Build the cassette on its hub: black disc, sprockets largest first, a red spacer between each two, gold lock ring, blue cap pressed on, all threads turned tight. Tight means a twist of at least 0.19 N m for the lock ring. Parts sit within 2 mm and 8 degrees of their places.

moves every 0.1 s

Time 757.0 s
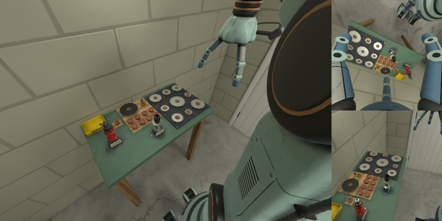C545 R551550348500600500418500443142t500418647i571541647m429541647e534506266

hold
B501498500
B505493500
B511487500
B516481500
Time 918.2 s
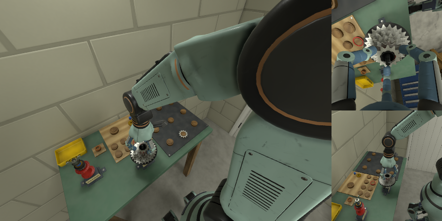C545 R476622317492600496480494402053t500468646i531518647m469518647e531508273

hold
R499501499501500498500
R499501499502500495500
R499501500502500495500
R499501500501500495500
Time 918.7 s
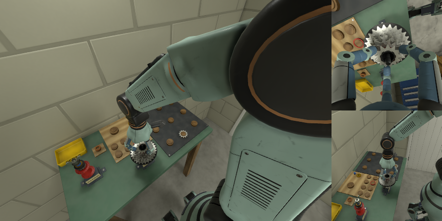C545 R476623317499600498480498402053t500468646i531518647m470518647e530508274

R500500500501500497500
hold
R500500500
hold
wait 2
R500500499
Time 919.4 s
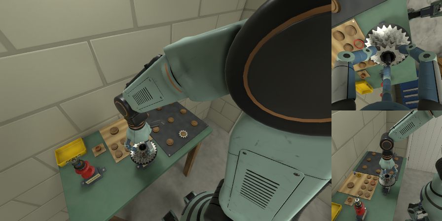C545 R476623317500600499480499402053t500468646i531518647m470518647e529508274

hold
hold
Rt500495500i504502500m496502500
hold
Rt500495500i504502500m496502500
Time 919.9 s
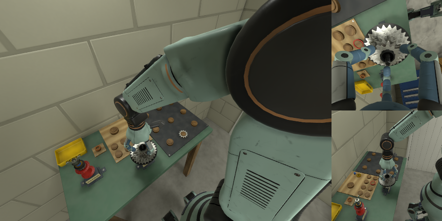C545 R476623317500600499480499402060t500464646i534520647m467520647e529508274

Rt500494500i504502500m496502500
Rt500494500
Rt500495500m497501500
hold
hold
hold
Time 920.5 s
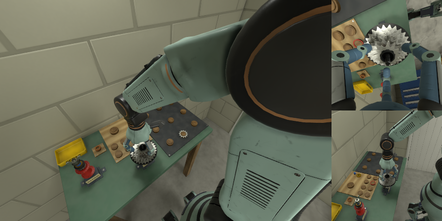C545 R476623317500600499480499402069t500457646i537521647m463521647e529508274

R500494500t500506494i491495486m509495486
R500488500t500510490
R498483502500498500500t500511490i495497496m505497496
R495481508500495500500t500512494i490494498m510494498
R488485520500492500500t500498499i499500497m501500497
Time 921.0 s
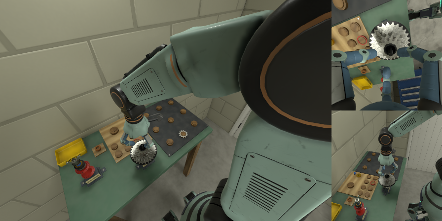C545 R474615320500600499485499401041t500472636i525514637m475514637e531508273

R480492532500489500500t500496500i500500495
R476507538500486500500t500496497
R477523537500485500500t500500497
R481535530501484500500
R486543522502485500500t500501499
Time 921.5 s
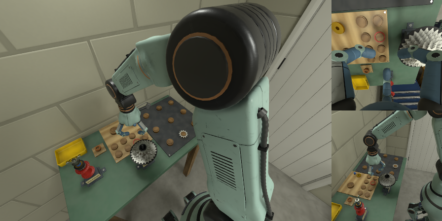C545 R463625338501600499513499401048t500468633i527516633m473516633e517514287

R490548515501485500500
R493548510501486501500
R497543505501488501500
R499536502501489500500
R500526500501492500500
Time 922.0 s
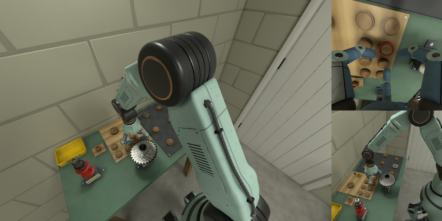C545 R460648342502600500536499407047t500468633i527516633m473516633e505524299

R500519500501495501500
R500510500
hold
hold
R500504500
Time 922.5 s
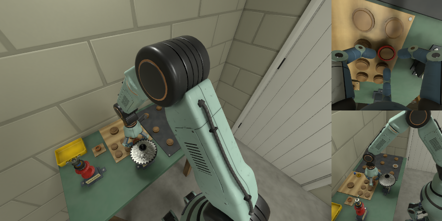C545 R460652342500600501538500408047t500468633i527516633m473516633e503526301

R500508500
R499510500
R499509500
R500507500
R501505500
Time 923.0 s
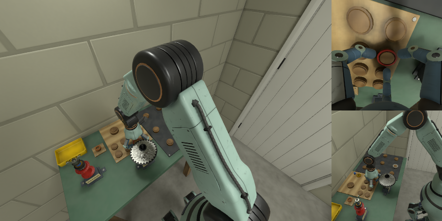C545 R460656342501600500538500408047t500468633i527516633m473516633e501528302

hold
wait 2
Rt500504500i495497500m504497500
hold
Rm504497500
Rt500506500i496498500m504498500
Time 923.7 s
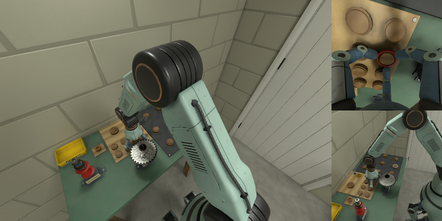C545 R460657342501600500538500408039t500472633i523513633m476514633e501529303

Rt500503499i497498498m503499499
Rt500508496i490494494m510495494
Rt500503498i494497497m505497497
Ri496498498m504497498
R500497500i495497497
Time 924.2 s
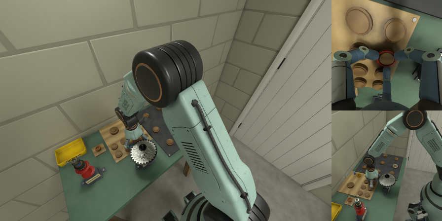C545 R460656342501600500538500408034t500475632i521513632m478513632e501529303

R500490500t500504498i494496497m505496497
R500481500500501500500t500505498m506496497
R500473499500503500500t500506497i493496496m507496496
R501464498500505500500i492495496m508496496
R503458496500506500500t500507496i492495495m509495495
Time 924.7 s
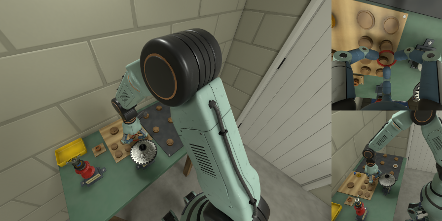C545 R460642341500600501533501406034t500475632i521512632m478513632e506523297

R504454492500507500500i491494495
R506453489499507499500t500508496i490494494m510494494
R509455485499507499500i489493494m511494494
R512458481500507500500
R516463474500506500500t500509495i488493493m512493493
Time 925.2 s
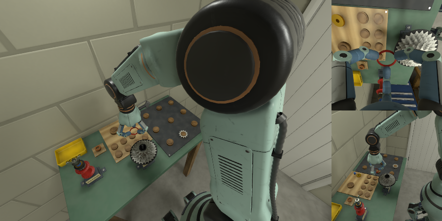C545 R465617333500600501520501402034t500475632i521512632m478513632e519513284

R520471468499506499500t500510494i487492492m513492492
R521486466499506499500
R519505468500506500500t500511494i486492491m514492491
R514517476500506500500m515491491
R508523487499505499500
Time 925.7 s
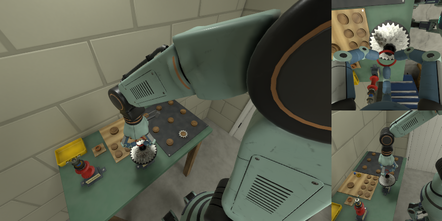C545 R475617317501600501509501400034t500475632i521512632m478513632e532507272

R504523494
R501517498499501500500i486491491m514492491
R500509500
R500504500i486492491
hold
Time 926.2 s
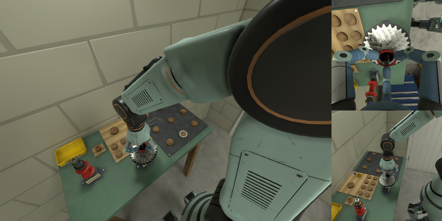C545 R475623316501600500507500400034t500475633i521512632m478513632e529508274

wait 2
R500501500
R501503500499500501500
R501504500
R500503500
R500503500
